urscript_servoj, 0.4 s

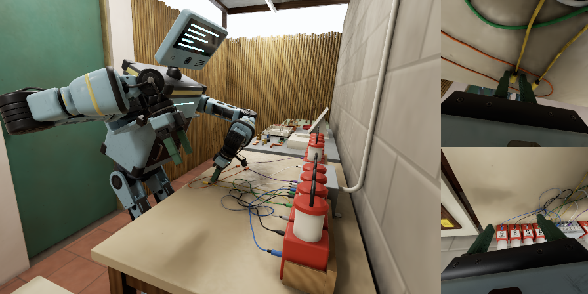R joints 140 94 -98 133 90 -82 25, 394 -394 229, 40 10 -91, -25 97 0, 90. L joints 100 9 -97 95 100 -84 -95, 332 -28 15, -42 0 -91, 1 -100 -1, 21. Torso joints 426. Base. Camera 727 -930 413, -37 90 -25, 92 39 3
servoj([2.4384, 1.6407, -1.7039, 2.3213, 1.5763, -1.4249, 0.4436]) # right
rq_move(46) # right
servoj([1.7502, 0.1525, -1.6979, 1.6524, 1.7488, -1.4609, -1.6496]) # left
rq_move(206) # left
set_torso([0.426])
set_base([0.000, 0.000, 0.0000])

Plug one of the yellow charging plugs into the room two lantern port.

servoj([2.4390, 1.6408, -1.7032, 2.3219, 1.5770, -1.4257, 0.4439]) # right
servoj([1.7515, 0.1573, -1.6955, 1.6625, 1.7478, -1.4602, -1.6445]) # left
rq_move(255) # left
